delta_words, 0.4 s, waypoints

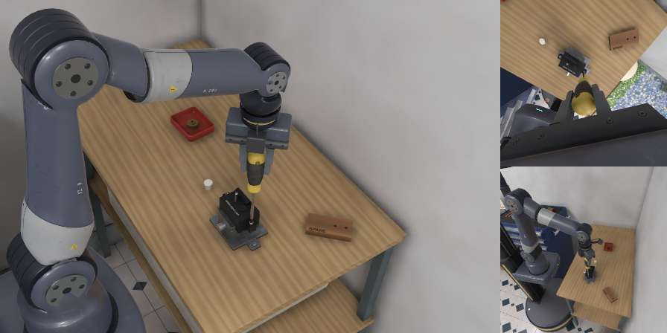R 38 766 781, -1 100 4, 99 1 -13, 33. Base. Camera 997, 2 70 71, 100 -4 0

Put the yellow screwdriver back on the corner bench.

R left 5 up 25 away 15 cw 2 close 10 B500500499
